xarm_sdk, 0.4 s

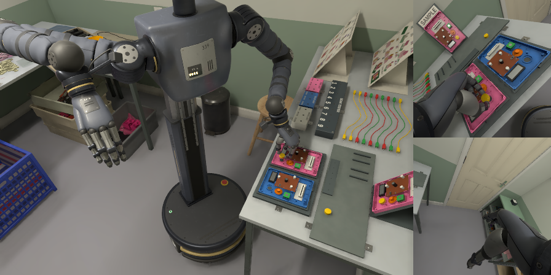R 330 -370 1266, 0 0 -100, 100 0 0, 96, tips 15 -12 123, 21 106 124, 4 106 125, -13 107 122, -28 104 102. L 321 243 852, -13 -9 -99, -94 -30 15, 8, tips 15 -31 125, 15 -64 126, 6 -44 70, -10 -41 62, -21 -40 56. Base. Camera 900 -399 1740, -65 33 -68, 51 86 -7
right.set_servo_cartesian([330.2, -369.9, 1265.7, -180.0, 0.0, 90.0])
right.set_gripper_position(850)
right.move_thumb(14.9, -12.1, 123.1)
right.move_index(21.1, 105.7, 124.2)
right.move_middle(4.0, 106.3, 125.3)
right.move_ring(-12.5, 106.7, 121.6)
right.move_little(-28.2, 104.4, 102.2)
left.set_servo_cartesian([321.4, 242.8, 851.6, 171.1, -2.7, -71.6])
left.set_gripper_position(74)
left.move_thumb(15.0, -30.6, 124.8)
left.move_index(15.4, -64.2, 125.7)
left.move_middle(6.4, -43.8, 69.6)
left.move_ring(-9.7, -41.1, 61.6)
left.move_little(-21.1, -39.9, 55.5)
base.move(0.0, 0.0, 0.0)

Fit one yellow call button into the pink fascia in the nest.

right.set_servo_cartesian([330.4, -370.0, 1265.6, -180.0, 0.0, 90.0])
left.set_servo_cartesian([321.4, 242.8, 848.5, 170.9, -2.7, -71.7])
left.set_gripper_position(0)
left.move_thumb(15.0, -35.3, 123.9)
left.move_index(15.9, -59.7, 124.7)
left.move_middle(6.3, -43.8, 69.4)
left.move_ring(-9.8, -41.0, 61.3)
left.move_little(-20.6, -40.1, 55.3)
